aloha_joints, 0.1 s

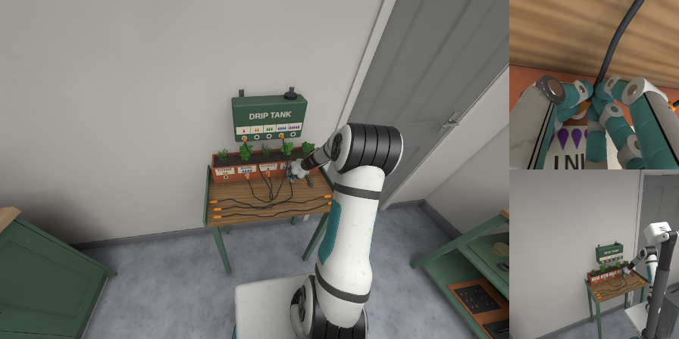R joints 21 31 105 51 33 -120, 669 -113 58, 47 28 -84, 40 78 48, 4, tips 0 -16 148, 15 -4 147, 6 2 149, -3 9 151, -19 -11 145. Torso joints 580. Base. Camera 21 175 732, 72 -10 -68, -14 -99 0
[0.358, 0.538, 1.830, 0.897, 0.577, -2.099, 0.03, 0.000, -0.016, 0.148, 0.015, -0.004, 0.147, 0.006, 0.002, 0.149, -0.003, 0.009, 0.151, -0.019, -0.011, 0.145, 0.580, 0.000, 0.000, 0.000]

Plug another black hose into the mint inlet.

[0.357, 0.543, 1.844, 1.060, 0.524, -2.247, 0.01, 0.000, -0.004, 0.142, 0.001, 0.000, 0.139, -0.007, -0.009, 0.140, 0.006, -0.009, 0.140, -0.013, -0.005, 0.141, 0.580, 0.000, 0.000, 0.000]
